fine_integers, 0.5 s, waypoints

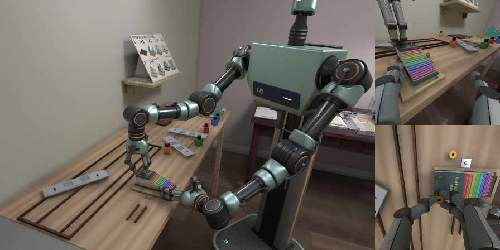R 654 -172 70, -1 0 -100, -67 75 0, 6, tips 0 -12 145, 12 12 147, -12 11 146. L 532 -55 33, -5 -98 -21, -100 5 0, 126, tips 0 75 145, 12 -74 147, -12 -74 146. Base. Camera 957 594 615, -52 -76 -39, -83 55 5
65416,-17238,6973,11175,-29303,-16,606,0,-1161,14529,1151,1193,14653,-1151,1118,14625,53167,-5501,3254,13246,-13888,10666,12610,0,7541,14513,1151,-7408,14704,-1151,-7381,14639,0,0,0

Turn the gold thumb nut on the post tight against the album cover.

65139,-17295,6973,-6272,-30731,42,0,0,-209,14078,1152,445,14399,-1152,317,14326,53154,-5566,3288,13360,-13835,10634,12610,0,7537,14547,1151,-7338,14725,-1152,-7375,14674,-14,-8,5
